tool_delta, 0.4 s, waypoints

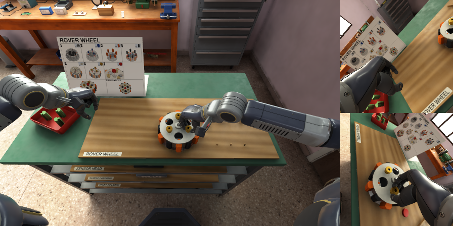R 77 539 341, 0 100 -1, -74 0 67, 18, tips 15 31 124, 23 63 125, 5 64 125, -10 41 57, -21 40 52. L -295 464 366, 0 100 0, -26 0 -96, 17, tips 15 -25 124, 15 -69 126, 6 -43 74, -10 -40 66, -21 -39 59. Base. Head 0 52. Camera 637, 0 79 61, 100 0 0

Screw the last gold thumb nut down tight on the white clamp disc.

R499501500499500588485t504521493i498490497m500489495r499502499l500502498 L500500500500500500501t500500500i500500500m500500500r500500500l500500501 B500500500 E500500
